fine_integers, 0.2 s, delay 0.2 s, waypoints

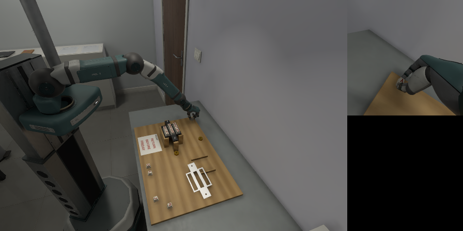R 599 464 39, -7 14 -99, 89 46 0, 5, tips 15 31 125, 16 60 126, 6 43 72. Base. Camera 667 -475 773, -17 77 -61, 98 22 1
59875,46412,3873,-15635,-25709,-1277,546,1488,3111,12453,1589,5977,12588,585,4338,7215,0,0,0

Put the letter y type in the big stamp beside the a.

59711,46535,3540,-18505,-19451,-5483,90,1514,3372,12394,1622,5749,12565,576,4322,7234,22,1,10
